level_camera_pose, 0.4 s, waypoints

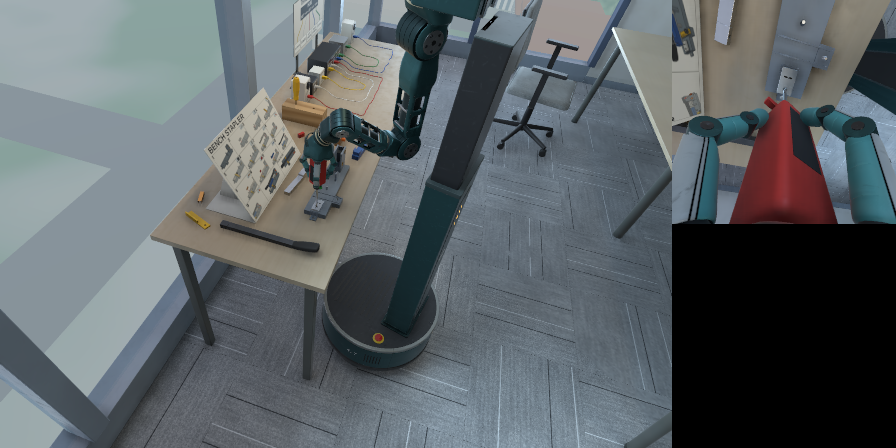R -1 857 1023, -1 100 -1, 84 0 -55, 41, tips 0 -27 151, 24 14 151, -27 16 152. Base. Camera 1024, 5 72 69, 100 -7 0
R500714506499600499584500445041t500500500i500500500m500500500 B500500500

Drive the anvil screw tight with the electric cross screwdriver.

R500715506500600499584500445027t499521491i471491487m531481482
